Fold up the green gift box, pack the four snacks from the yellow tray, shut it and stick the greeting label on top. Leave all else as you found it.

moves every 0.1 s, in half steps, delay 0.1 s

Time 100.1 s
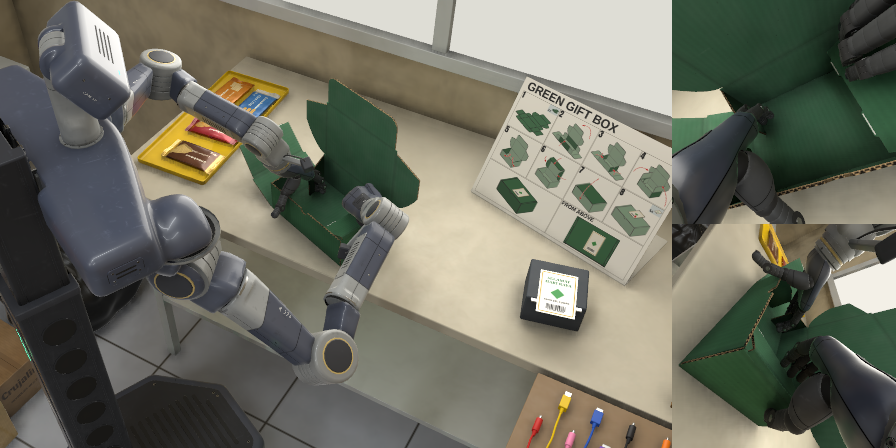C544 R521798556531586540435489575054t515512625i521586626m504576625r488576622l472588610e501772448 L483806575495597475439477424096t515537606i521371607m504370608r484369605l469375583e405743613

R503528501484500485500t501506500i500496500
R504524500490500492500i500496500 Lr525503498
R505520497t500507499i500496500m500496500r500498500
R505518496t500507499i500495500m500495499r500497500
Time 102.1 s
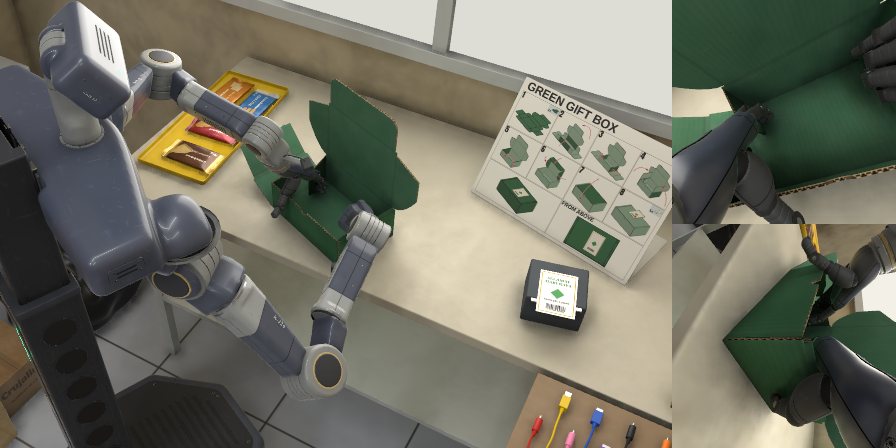C544 R522805551546579541434500575021t516530623i521568625m504564626r488562622l472589609e494778442 L483806575494597475438477425096t515537606i521371607m504370608r485369604l469375583e405743613

R498494501t501521493m501488495l500498500 Lt502496503l500501501
R498496501t502522492i499488497m501488495r500499500
Rt502524491i500488497m501487495r500498500 Lr524504499
Rt502525491l500498500
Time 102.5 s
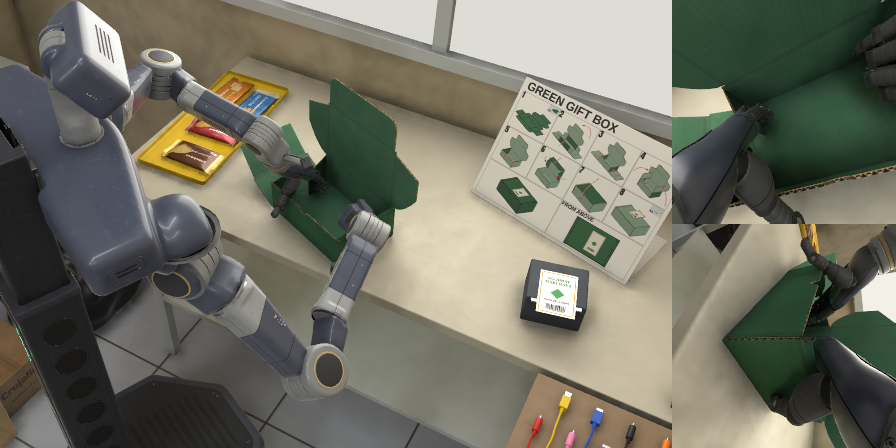C544 R522804551546579541434500575018t516531624i521566625m504563625r488561622l472587609e495777441 L483806575494597475438477425096t515536606i521371607m504370608r485369604l470376584e405743614

Rt502526490i500488497m500487495
Rt502528489i499487496m500486494l500498500 Lr524505499
Rt502529488i499486496m500485494r500498500l500498500
Rt503530487i499486495
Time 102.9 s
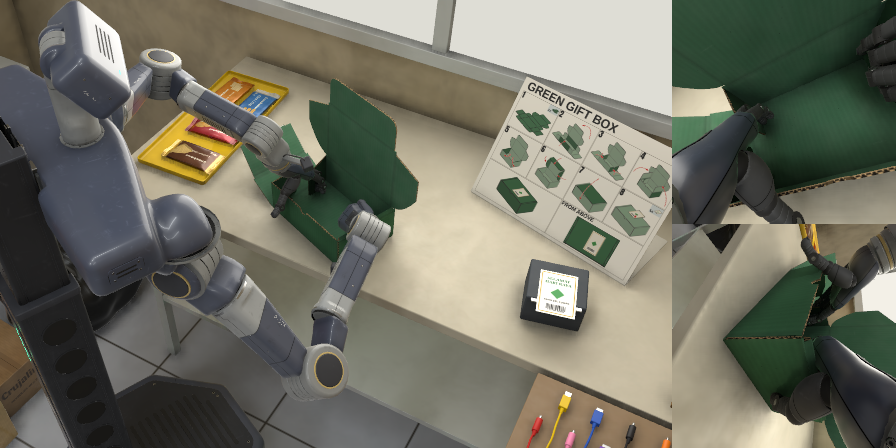C544 R522804551546579541434500575015t515532624i521564625m504561626r488559622l472584609e495777441 L483806575494597475439477425096t515536606i521371607m504370608r485369604l469376584e405743614

R497496503
R497490503501500497500t503531486i500487495m501486493r500495498l500498500
R497486503t504532485i500487495m501485492
R497488503502500499500
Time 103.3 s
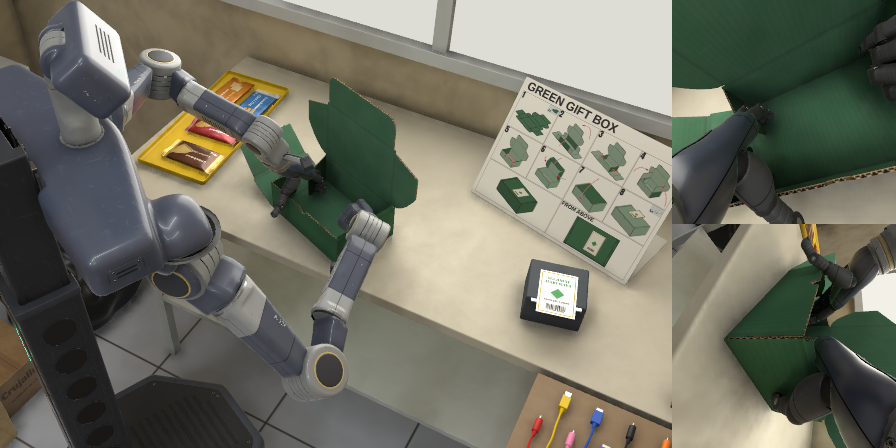C544 R522803551547578541434501575013t515533623i521563624m503560626r487558622l472582609e495776441 L483806575494596474439476425096t514536606i521371607m504370608r486369604l469376584e405743614

Rt504533484i499486495l500498500 Lt503496503l500499500
Rt504534483i499486495 Lr523505500
Lm494501500
Rt504536482i499485494m502484492l500498500
